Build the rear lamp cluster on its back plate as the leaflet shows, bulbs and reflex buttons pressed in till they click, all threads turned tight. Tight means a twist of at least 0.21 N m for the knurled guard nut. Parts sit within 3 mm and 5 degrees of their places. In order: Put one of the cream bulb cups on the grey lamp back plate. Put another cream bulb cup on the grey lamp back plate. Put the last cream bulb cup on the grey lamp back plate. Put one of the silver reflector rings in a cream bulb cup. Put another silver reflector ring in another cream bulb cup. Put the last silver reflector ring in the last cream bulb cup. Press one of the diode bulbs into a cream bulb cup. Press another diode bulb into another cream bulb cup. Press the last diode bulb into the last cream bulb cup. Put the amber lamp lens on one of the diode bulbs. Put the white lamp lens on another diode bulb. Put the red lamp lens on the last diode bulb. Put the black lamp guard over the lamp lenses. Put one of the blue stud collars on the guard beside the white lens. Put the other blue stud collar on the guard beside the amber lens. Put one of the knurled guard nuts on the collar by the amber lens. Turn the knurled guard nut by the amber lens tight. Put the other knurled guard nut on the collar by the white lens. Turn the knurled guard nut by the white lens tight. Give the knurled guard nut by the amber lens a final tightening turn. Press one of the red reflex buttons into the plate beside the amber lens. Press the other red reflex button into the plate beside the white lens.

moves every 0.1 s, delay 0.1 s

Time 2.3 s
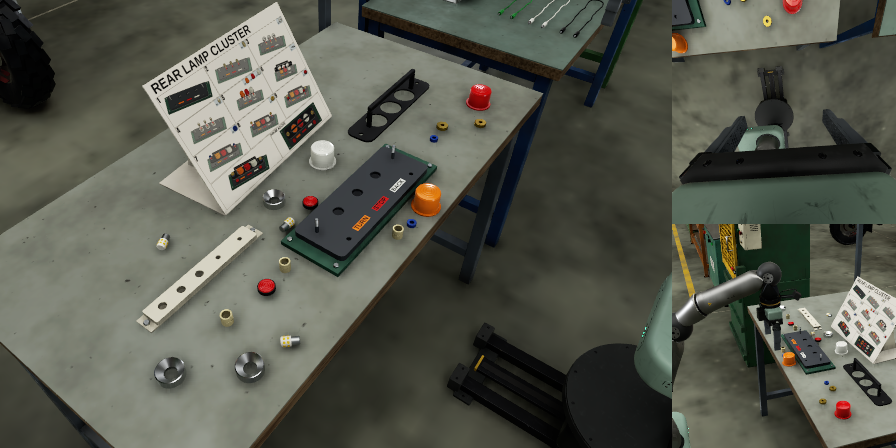C547 R640620507500600500559500581110e684606442

hold
B503500504
B512500514
B525500528
B537499542
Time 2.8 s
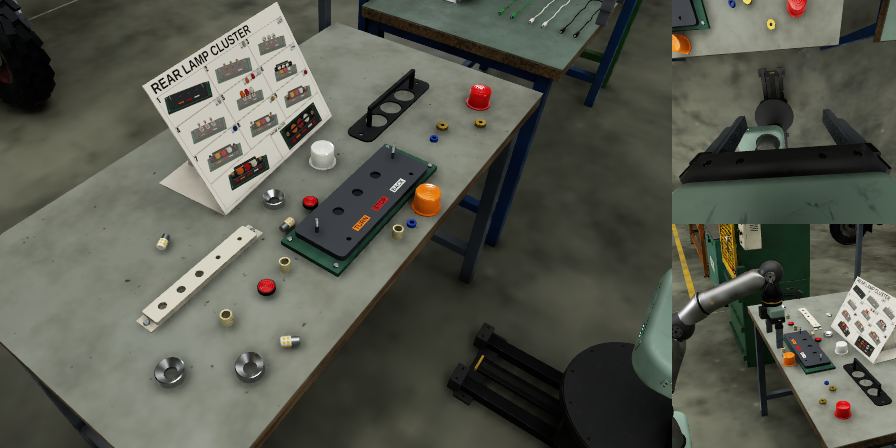C547 R632620507500600500555500583110e678606443

B547498553
B554496562
B560492569
B562489572
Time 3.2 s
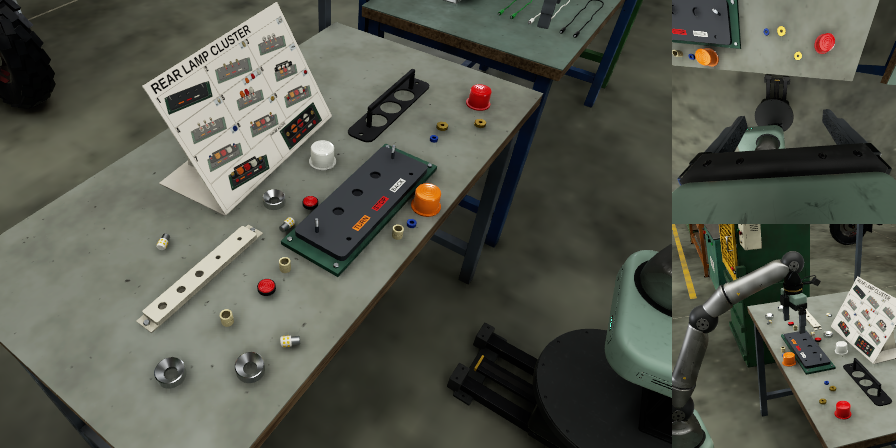C547 R597620505500600500539500592110e654606451

B561486572
B557483570
B552482565
B544482558
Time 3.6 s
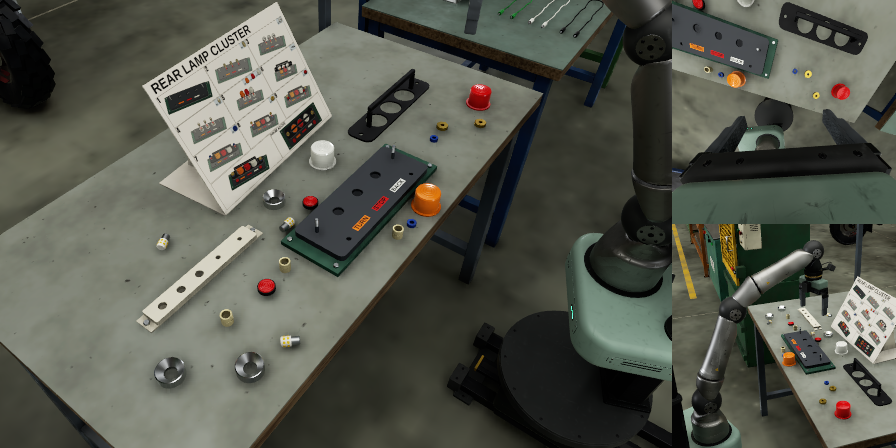C547 R560620499500600500518500598110e628606458

B535484547
B525487535
B514491521
B505497508
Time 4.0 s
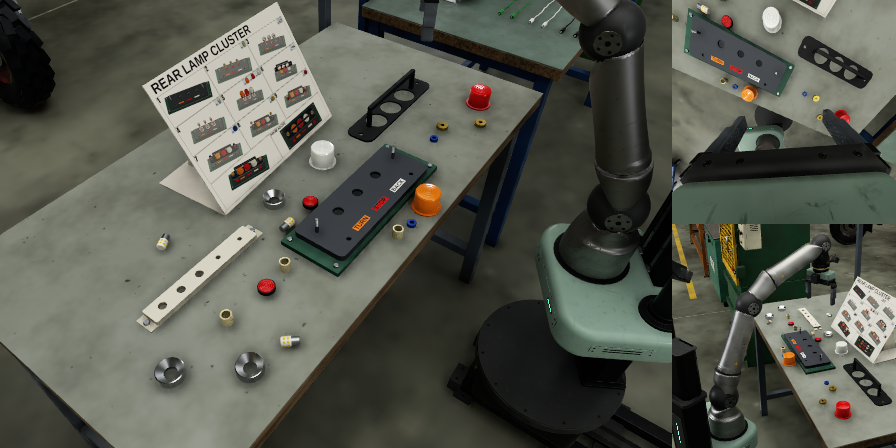C547 R543620494500600500507500600110e615606462

hold
hold
hold
hold
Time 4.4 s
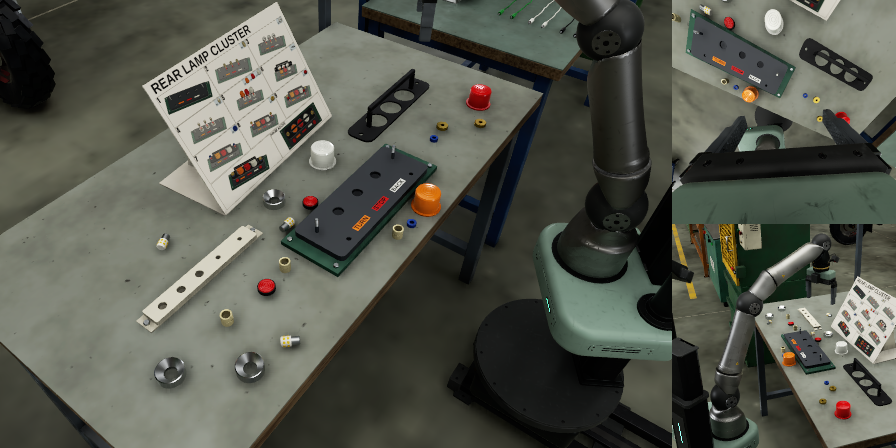C547 R544620493500600500507500600110e615606461

hold
R500496500e500496500
R500490500e500490500
R500484500e500483500
R500479500e499480500
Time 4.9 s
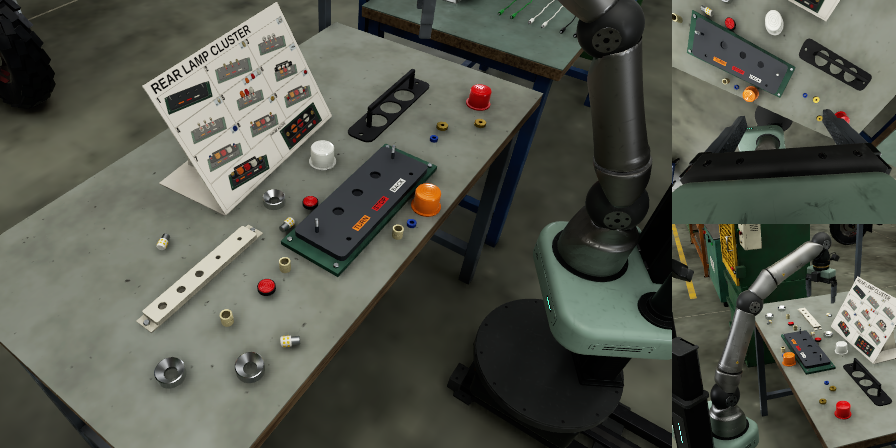C547 R543617494500600500507500600110e615602461

R500474500e497480501
R500475500e497480501
R500477500e498480501
R500479500e499480501
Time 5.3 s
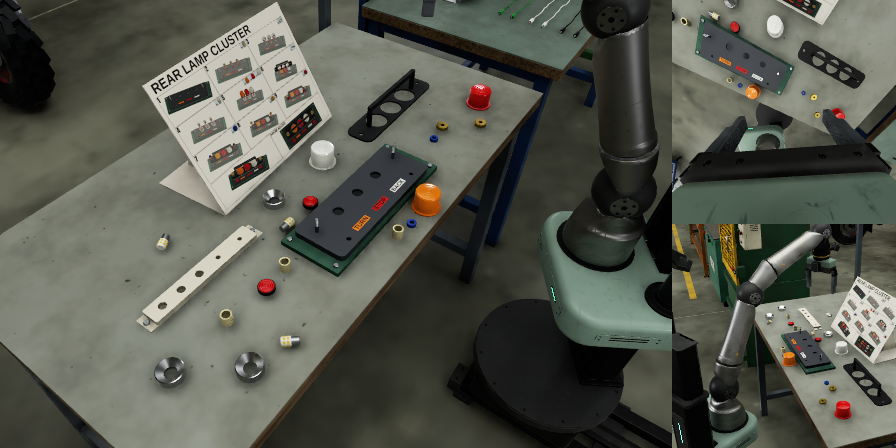C547 R543606494500600500507500600110e614593462

R500480500e500480500
R500481500e501479500
R500481500e501479500
R500479500e500480500
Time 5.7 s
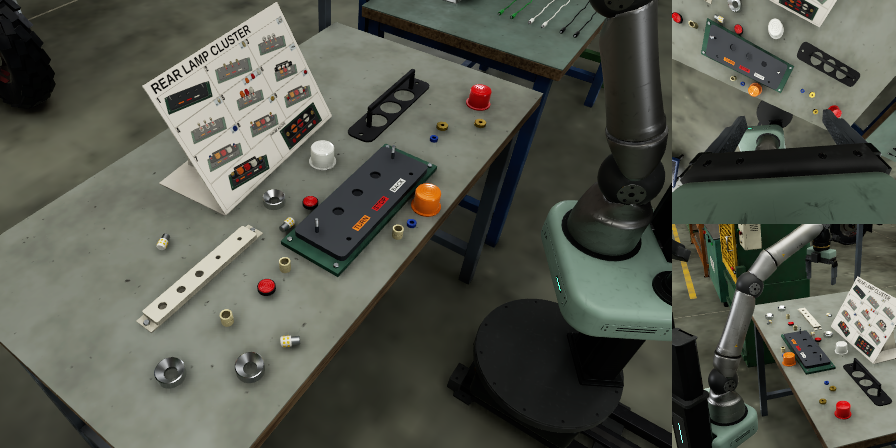C547 R543597493500600500507500600110e614584462

R500480500e500480500
R500481500e500480500
R500481500e500480500
R500480500e500480500
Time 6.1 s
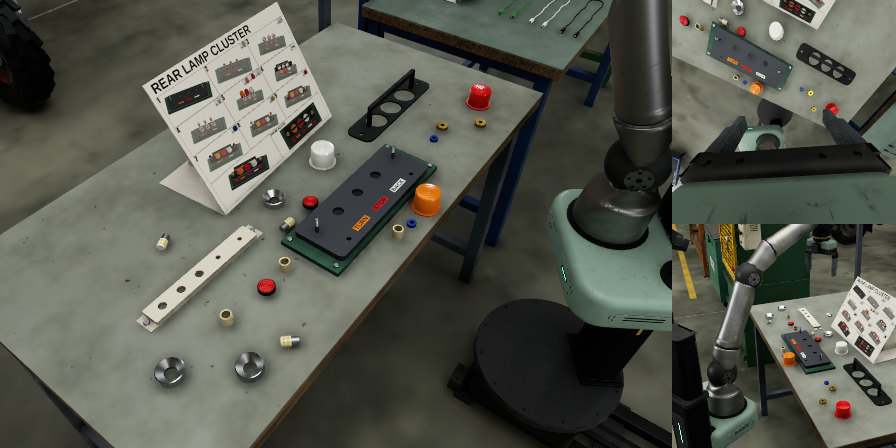C547 R543589494500600500507500600110e614576462

R500482500e501479499
R500486500e504478498
R500492500e504484498
hold
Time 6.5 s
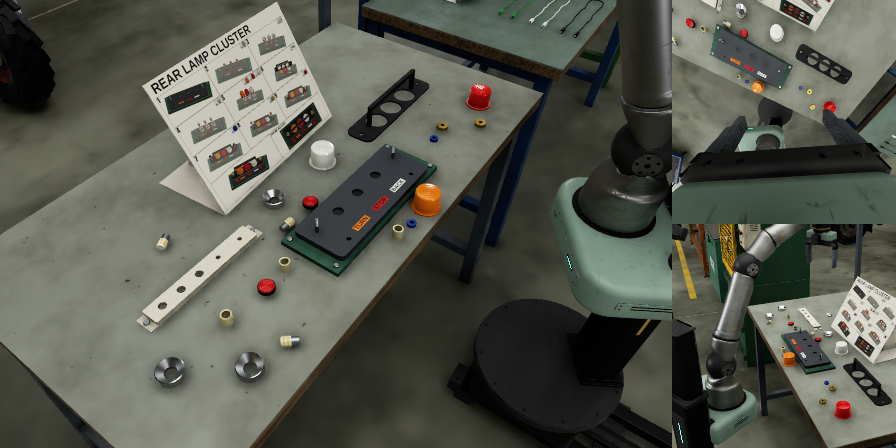C547 R543581494500600500507500600110e615567461

hold
hold
hold
hold
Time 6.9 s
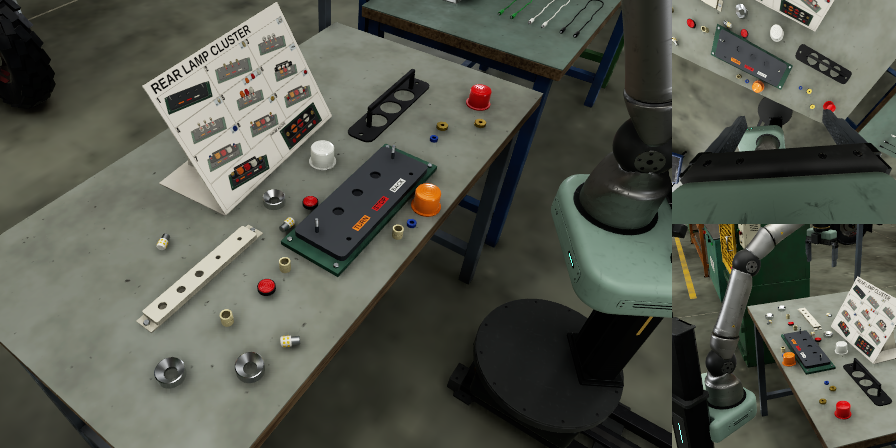C547 R543581494500600500507500600110e615567461

R499500500
R497504499500501500500
R491513496500502500500
R485523493501504500500
R479533490501505500500
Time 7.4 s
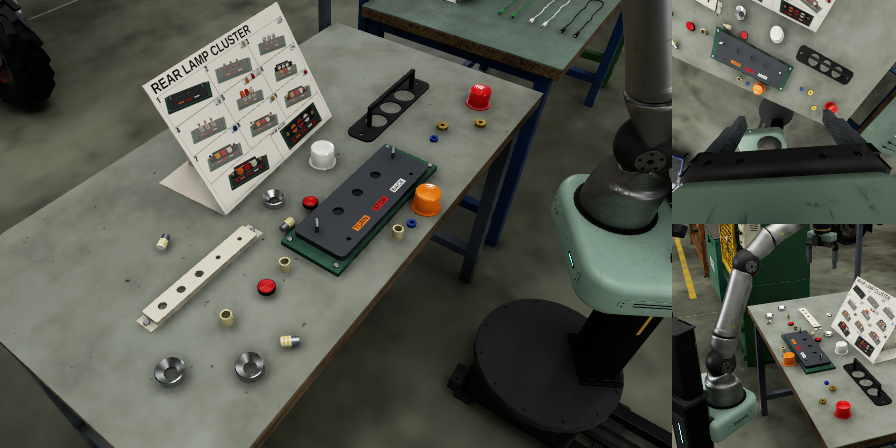C547 R540587492500600501511499599110e615567460

R475543485501505500500
R473553478501506500500
R473561468501506500500
R475568459501505501500
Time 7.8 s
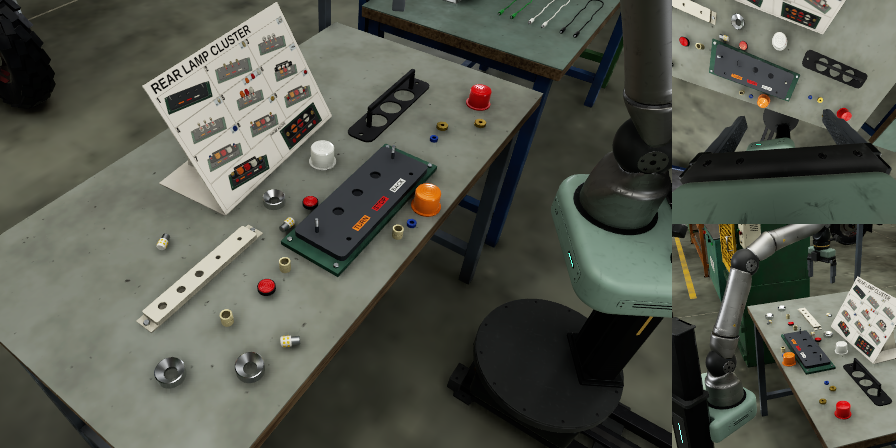C547 R528610482501600502519498598110e613567457

R480573451500505501500
R489575446499505501500
R498574445499505501500
R506570446499504501500
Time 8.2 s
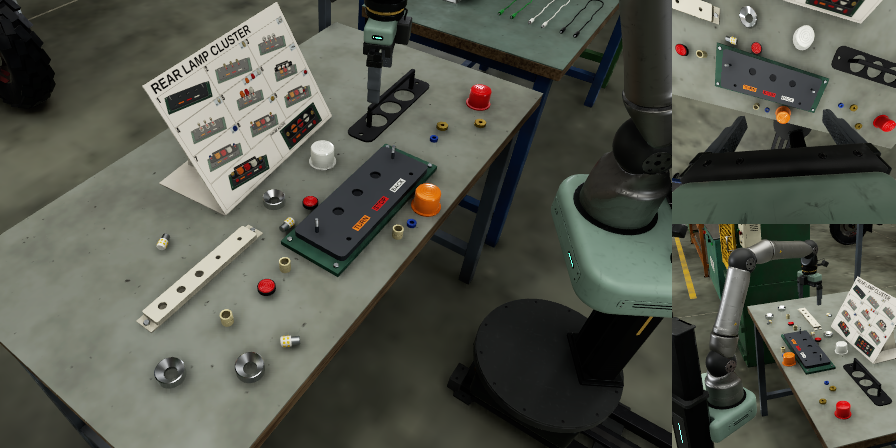C547 R523643460500600502527498596110e611568451

R513564449499504500500
R518557456499504500500
R520547464499503501500
R520536472499502501500
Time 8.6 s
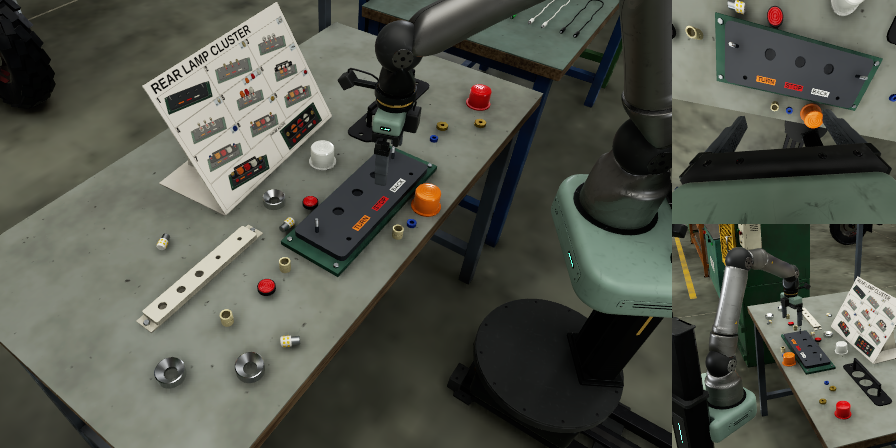C547 R530668440500600501532499595110e610568446

R516526480
R510516488499501500500
R505506495
hold
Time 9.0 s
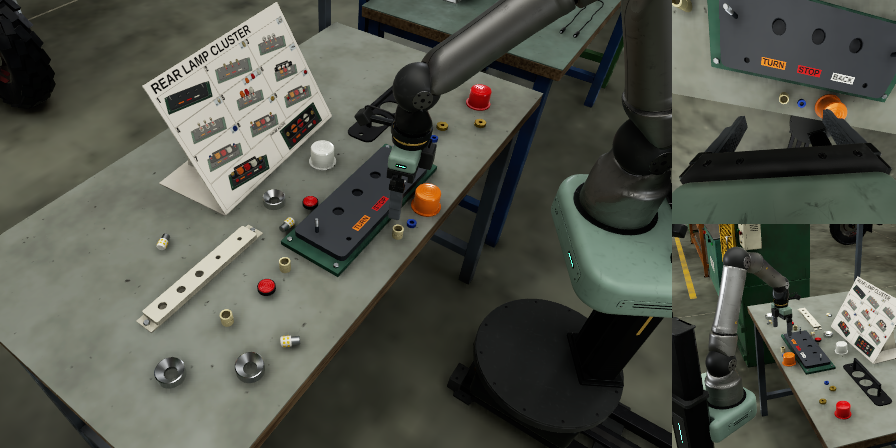C547 R535676434500600500534500594110e610568444

hold
R499500500
R499500500500500500460
R500506500500500500460
R500514500500500500460
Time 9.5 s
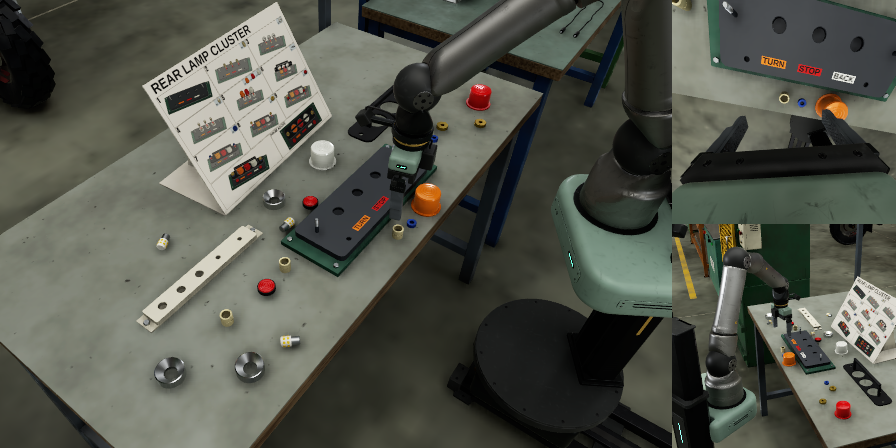C547 R535677434500600500534500594077e610569444

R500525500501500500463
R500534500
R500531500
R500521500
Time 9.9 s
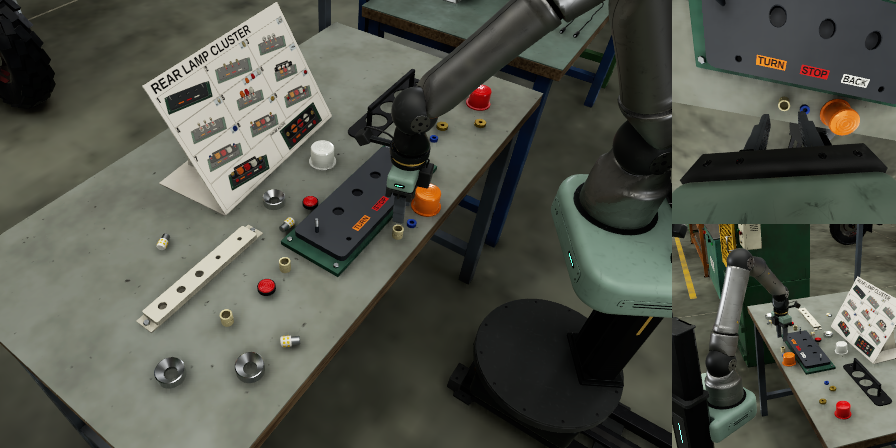C547 R534690434500600501534499594040e603572443

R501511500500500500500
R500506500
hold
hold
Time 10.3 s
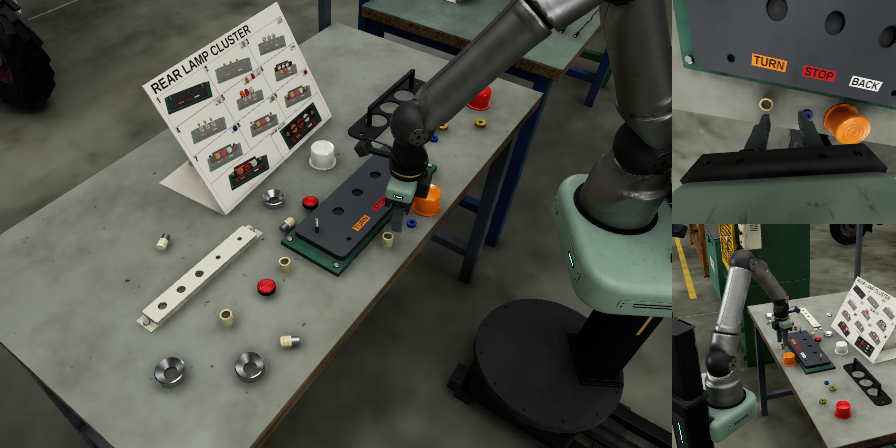C547 R534693434500600501534499594040e601573443

hold
R496503497
R492507493
R489512490
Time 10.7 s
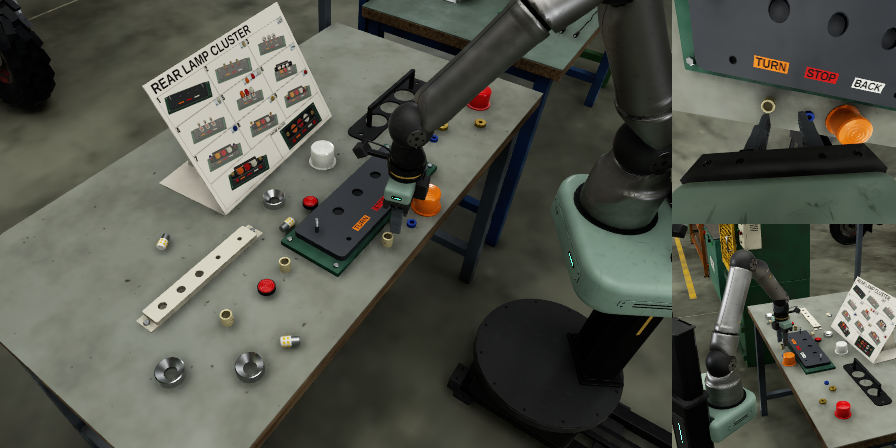C547 R533695433500600501534499594040e599575442

R488513489
R491513492
R495511497499500500500
R498507500
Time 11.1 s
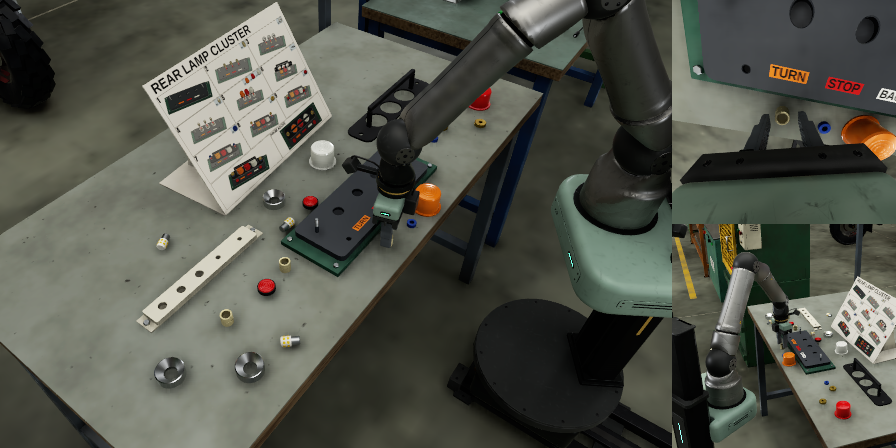C547 R529700430500600500534500594040e593578440

R500504500500500500500
hold
hold
hold
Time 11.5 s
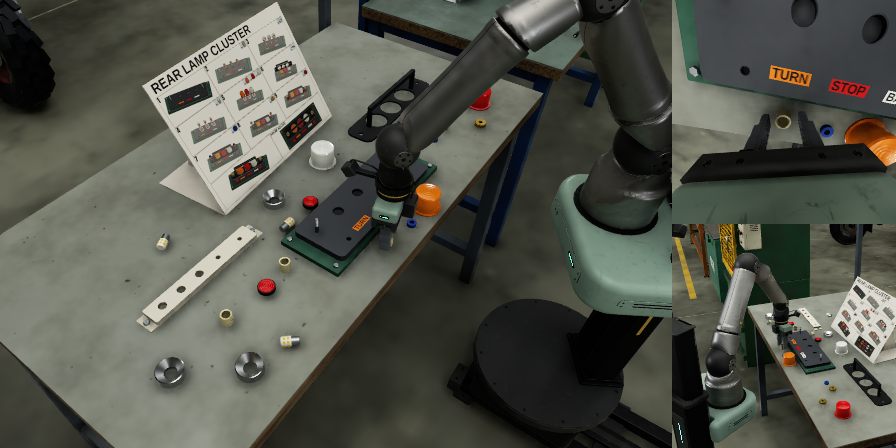C547 R529701430500600500534500594040e592579440

R500500500500500500471
hold
hold
hold
R500496500
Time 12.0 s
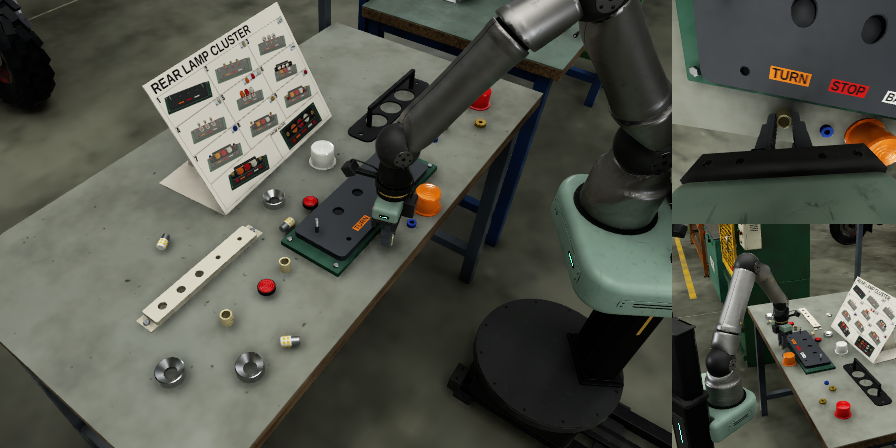C547 R529701430500600500534500594021e592579440

R499488500
R494477504
R485469510
R473472518
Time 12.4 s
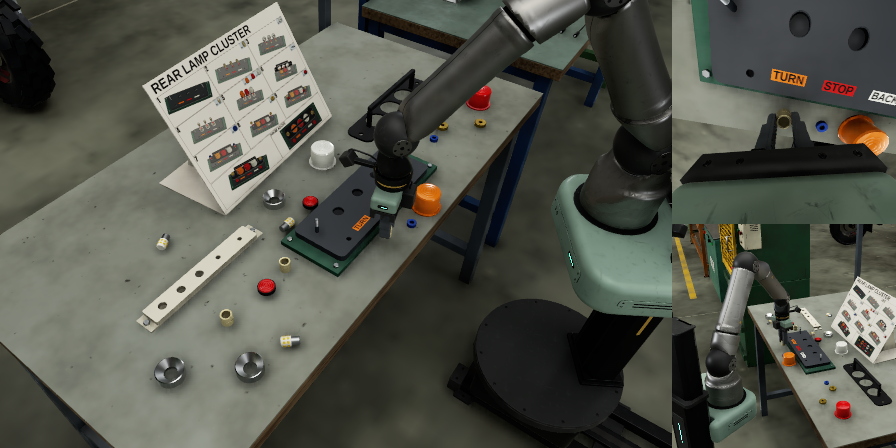C547 R526692432500600500533500594021e596577442

R463484524
R459497527
R460505526
R469509520
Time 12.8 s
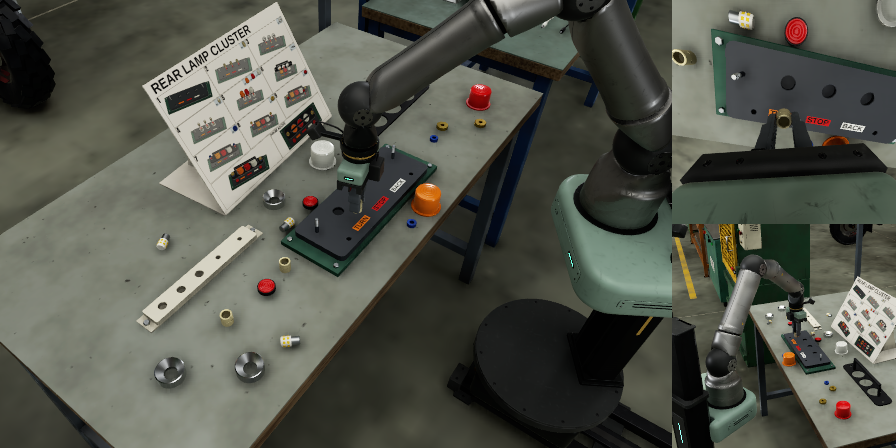C547 R509689443501600500534500594021e586583446

R482511512
R492510505
R498507502
hold
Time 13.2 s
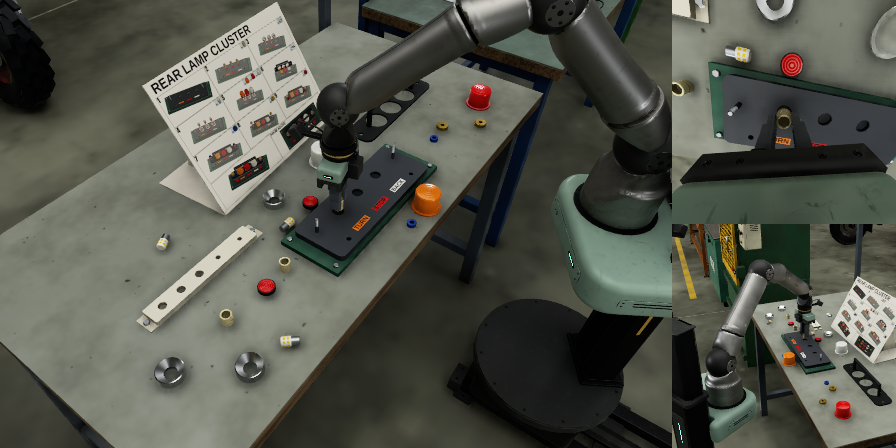C547 R504693446500600500534500594021e581588447

hold
hold
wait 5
R500502500
R500503500
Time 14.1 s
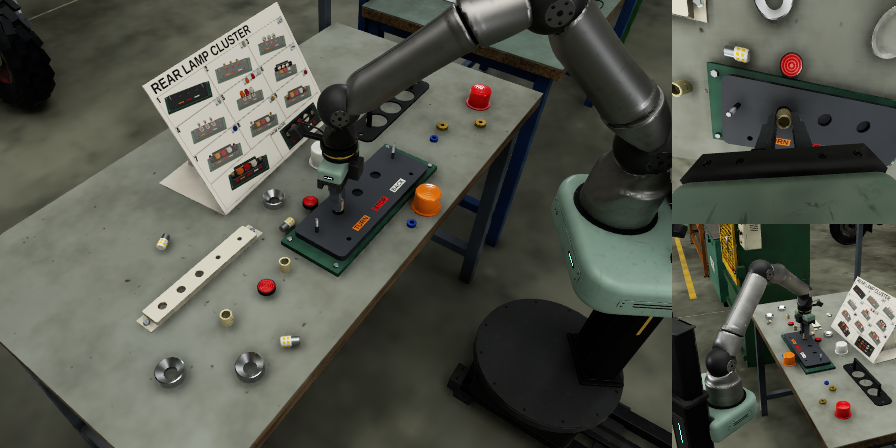C547 R504693446500600500534500594021e581588447

R500504499
R500505499
R500505500
R500505501
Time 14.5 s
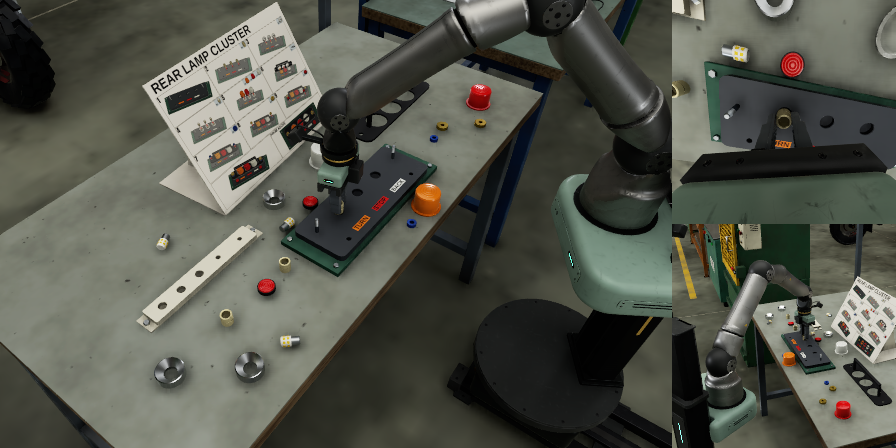C547 R504695446500600500534500594021e581588447

R500505500
R500504500
R500502500
hold
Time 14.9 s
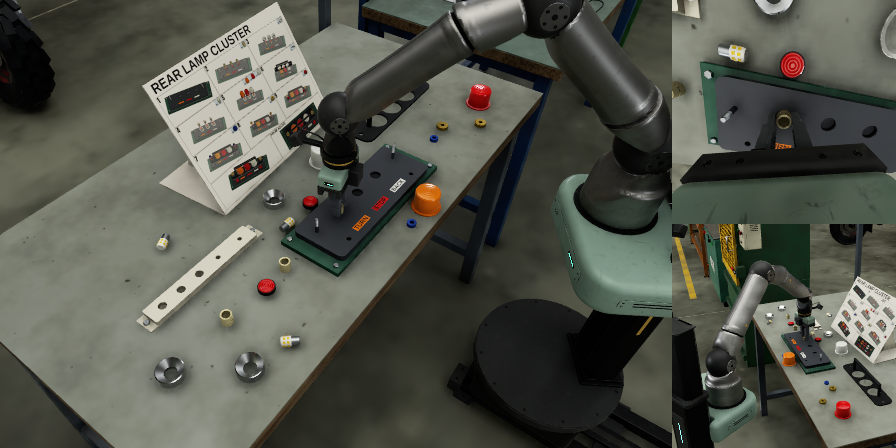C547 R504696446500600500534500594021e580589447

hold
R500501500500500500520
hold
hold
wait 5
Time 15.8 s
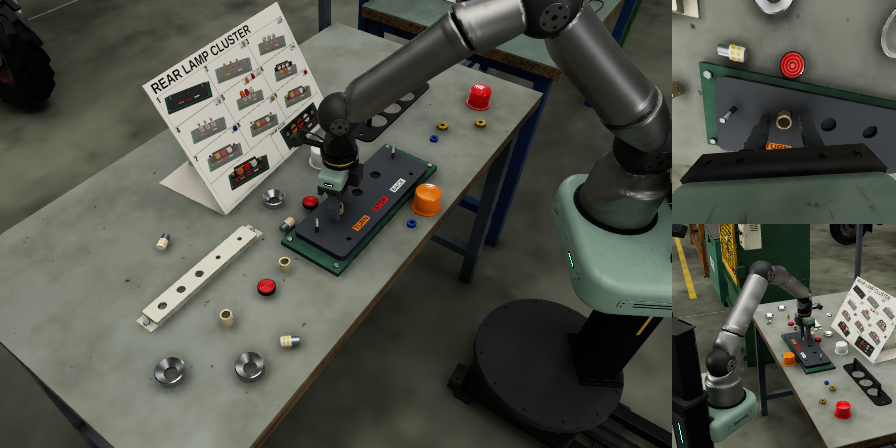C547 R504697446500600500534500594041e580589447

R500496500
R500488500
R497478496
R492468489
R484468479
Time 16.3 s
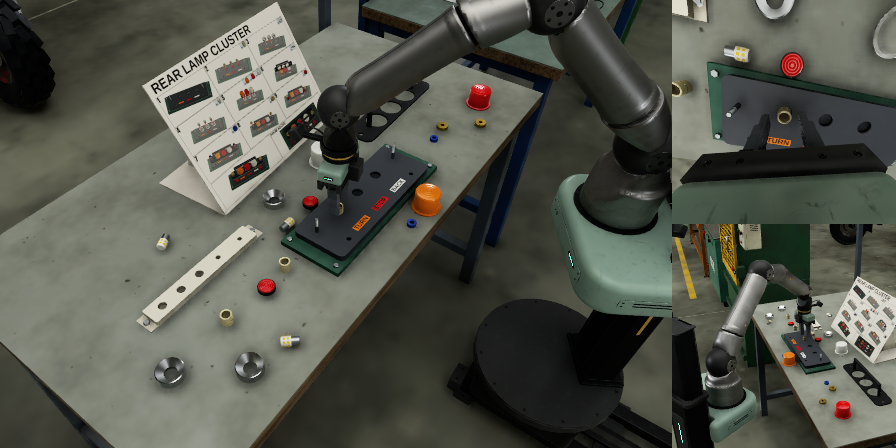C547 R503690445500600500534500594041e582587446

R476476469
R471488463
R470496460
R470503460
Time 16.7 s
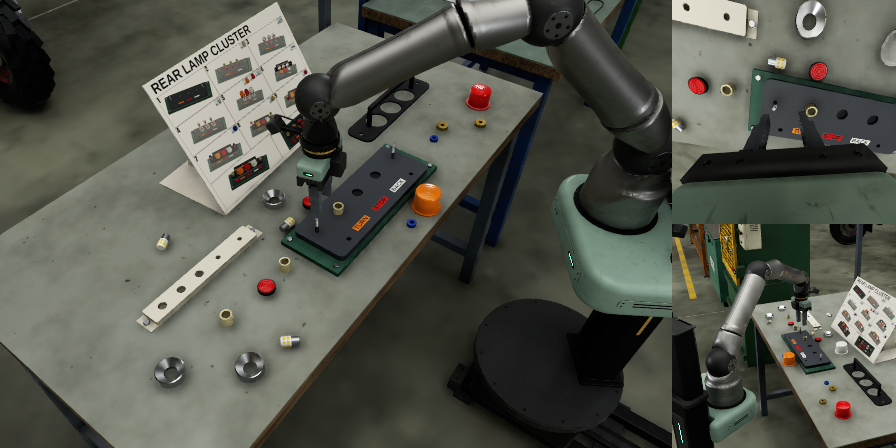C547 R492681431500600500534500594041e576594440

R471511461
R475520467
R481529476
R489529486
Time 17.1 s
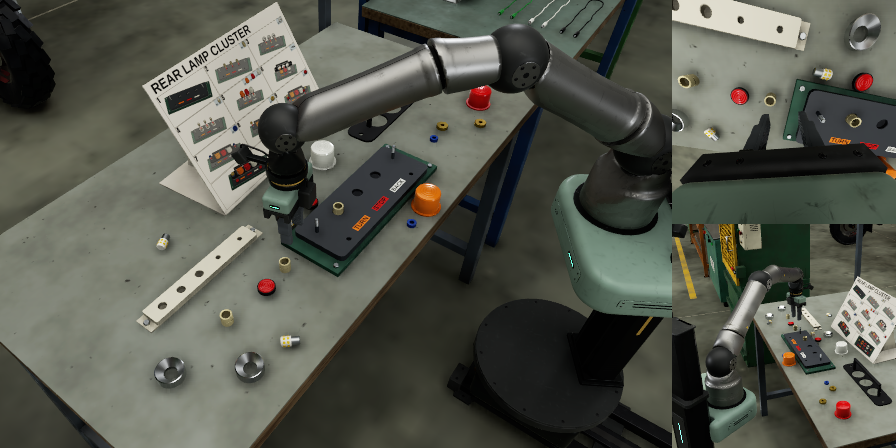C547 R480689414501600500534499594041e566610432

R495522493
R499513498
R499507500
R500504500
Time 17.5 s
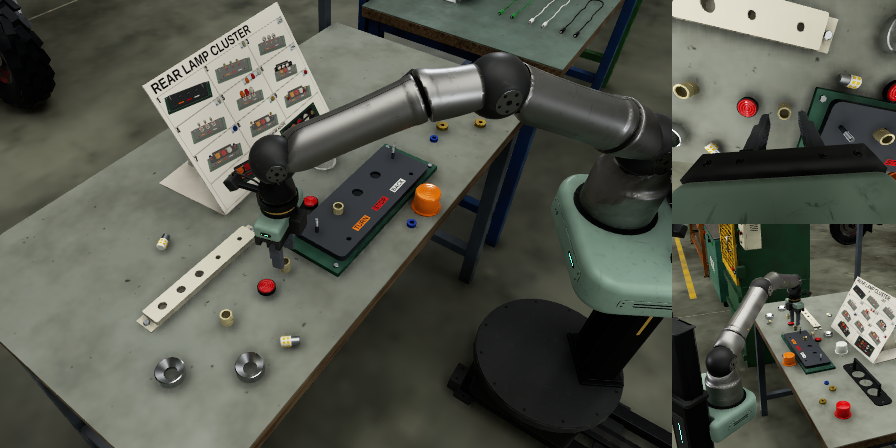C547 R478695413500600500534500594041e564614431

hold
R500500500
hold
hold
R500506500
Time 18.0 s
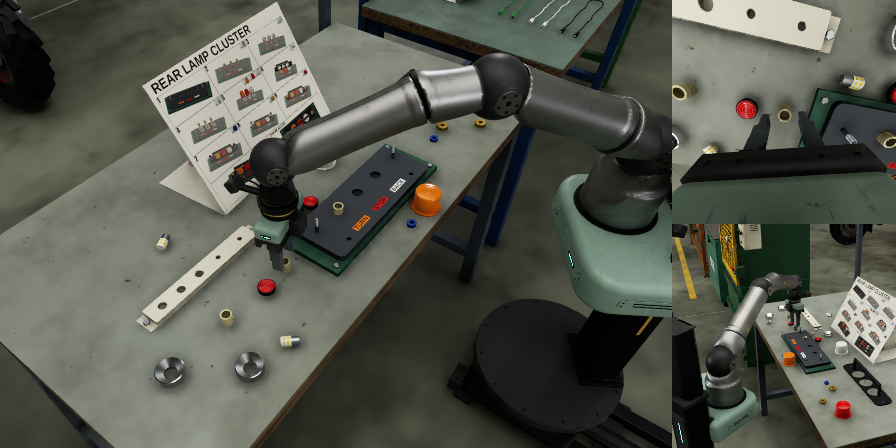C547 R478696413500600500534500594041e564614431

R500511501
R500512501
R500508500
R500506500
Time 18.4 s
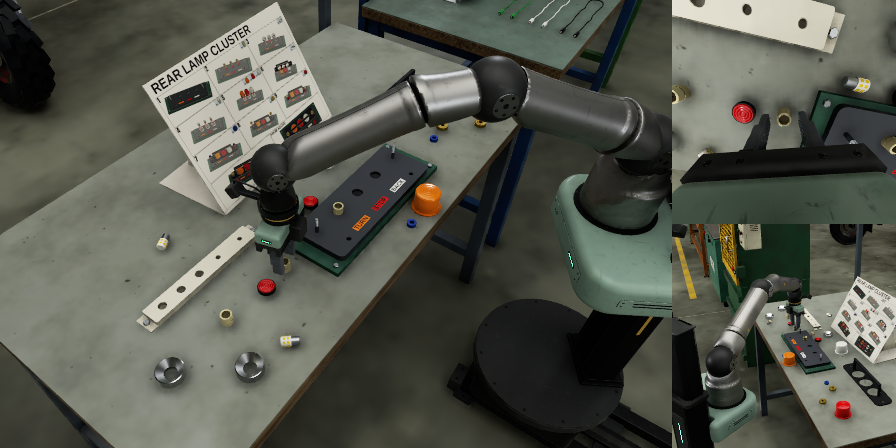C547 R478700413500600500534500594041e563616431

R500504500
hold
hold
hold
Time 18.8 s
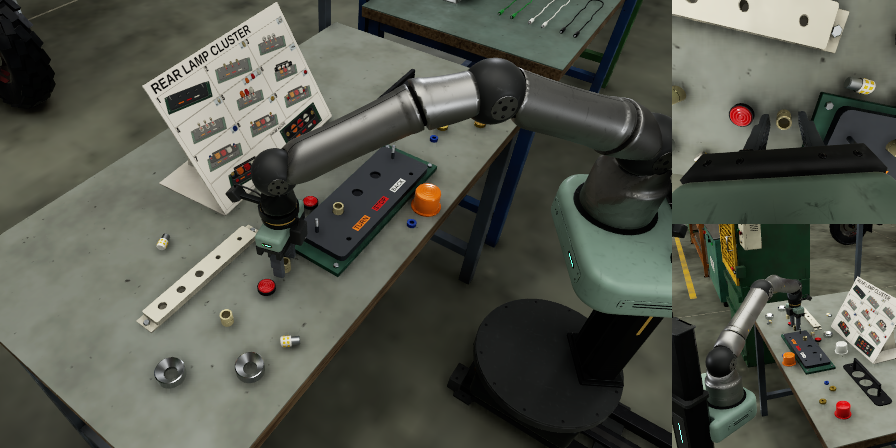C547 R478701413500600500534500594041e563616431

R500500500500500500470
hold
hold
hold
R500495500
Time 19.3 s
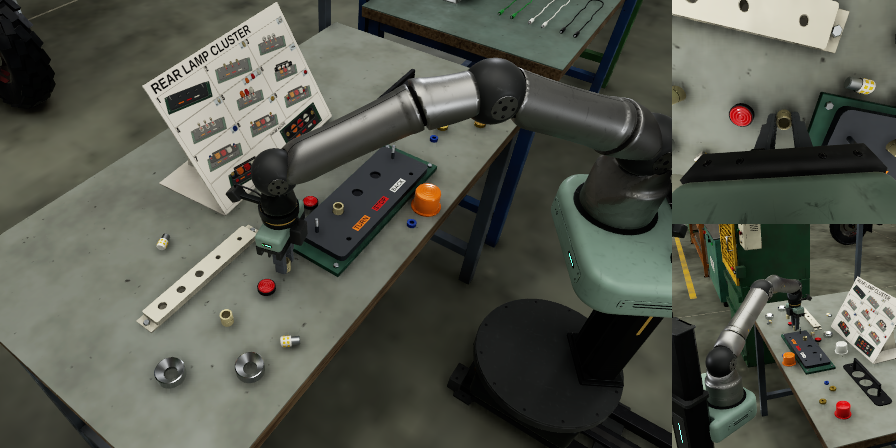C547 R478701413500600500534500594021e563616431

R500487500
R504475504
R509463512
R516461522
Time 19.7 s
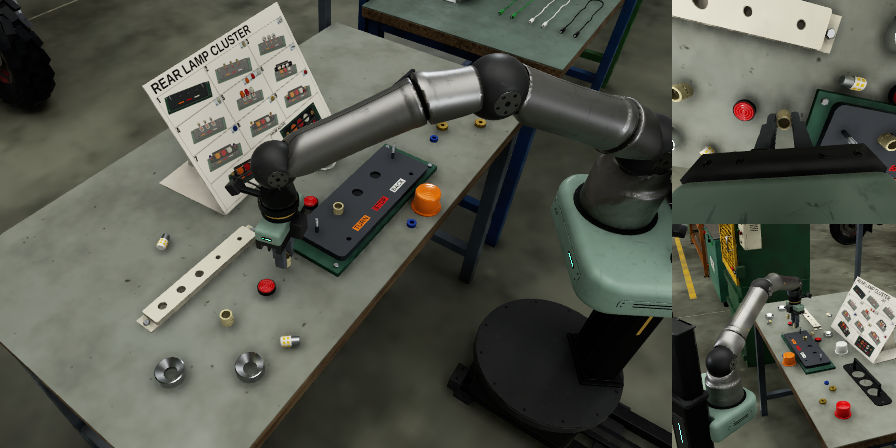C547 R480693414500600500534500594021e566610433

R523468531
R528479538
R531488541
R532495543
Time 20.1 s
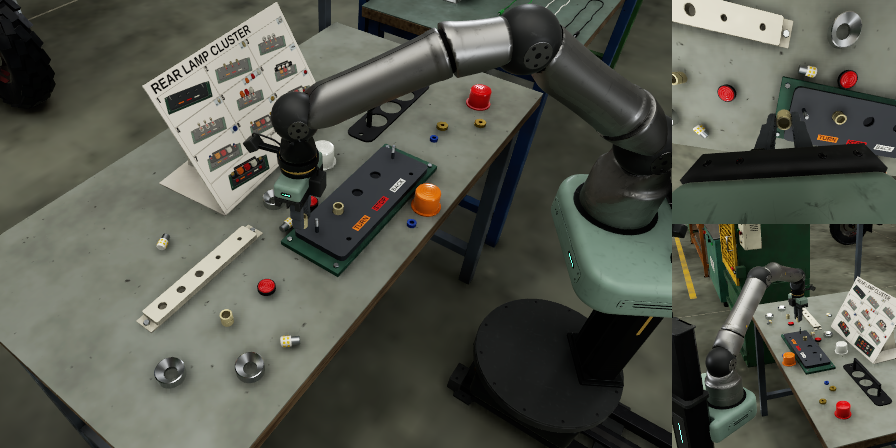C547 R490681428500600500534500594021e577593441

R532498543
R532502543
R532507542
R529513539500500500500
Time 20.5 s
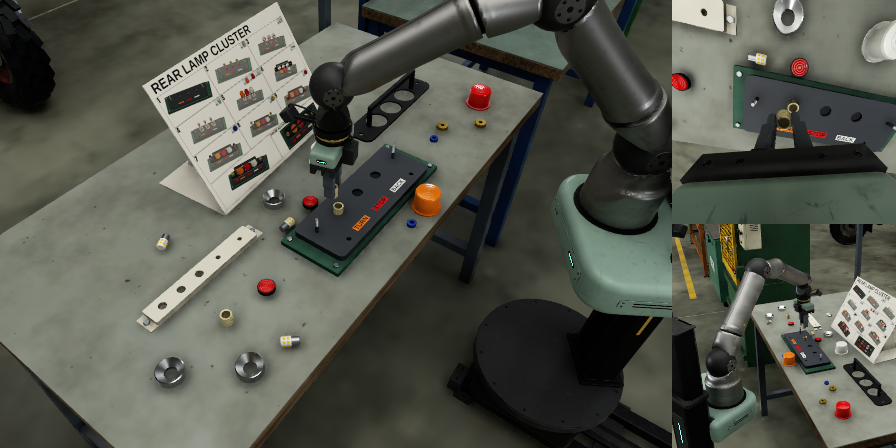C547 R505681447500600500534500594021e587582449

R525521533
R517524523
R508521511
R502515504
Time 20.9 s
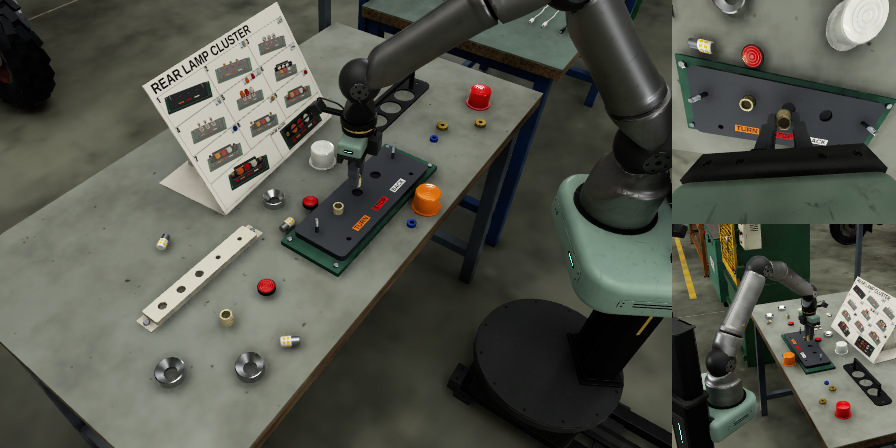C547 R514690460500600500534500594021e589581453

R501508501
R500503500
hold
hold
